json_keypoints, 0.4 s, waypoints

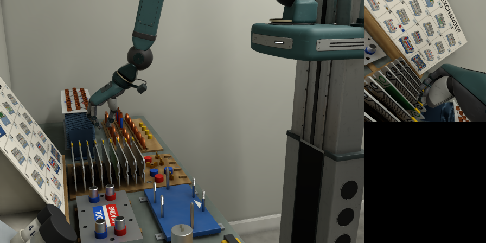R 581 -179 175, -1 -23 -97, 100 -4 0, 11, tips 15 34 125, 21 60 125, 4 60 125. Base. Camera 716 1021 526, -30 -91 -28, -95 31 0
{"arm": {"points": [581.6, -151.8, 291.9, 565.3, -178.7, 175.1, 596.4, -180.0, 175.2], "thumb": [15.3, 33.9, 124.7], "index": [21.1, 59.6, 125.2], "middle": [4.2, 60.3, 124.9]}, "base": [0.0, 0.0, 0.000]}

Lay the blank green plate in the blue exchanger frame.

{"arm": {"points": [581.6, -150.0, 212.0, 565.7, -177.2, 95.2, 596.4, -178.1, 95.3], "thumb": [15.2, 34.0, 124.7], "index": [21.1, 60.0, 124.9], "middle": [4.2, 59.5, 124.6]}}
